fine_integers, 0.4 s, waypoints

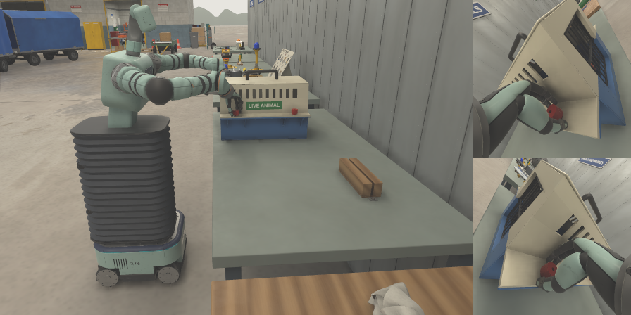R 527 -166 144, 14 16 -98, 59 78 22, 33, tips 14 14 104, 18 58 105, 3 62 106. L 532 164 146, 15 -17 -97, -63 74 -23, 33, tips 13 -16 105, 18 -60 105, 3 -62 105. Base. Camera 461 -1630 507, 4 93 -37, 100 -5 -2
52667,-16600,14386,9774,28792,3072,3319,1361,1422,10433,1818,5847,10518,341,6153,10585,53187,16355,14611,-10542,28541,-3304,3259,1296,-1559,10468,1763,-5994,10520,309,-6161,10528,0,0,0

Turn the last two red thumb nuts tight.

53004,-16636,14475,-463,31225,3594,3222,1280,1636,10433,1816,6064,10561,343,6158,10496,53294,16060,14620,-19143,22827,-2719,3168,1304,-1653,10469,1774,-6071,10519,309,-6114,10515,1,10,2
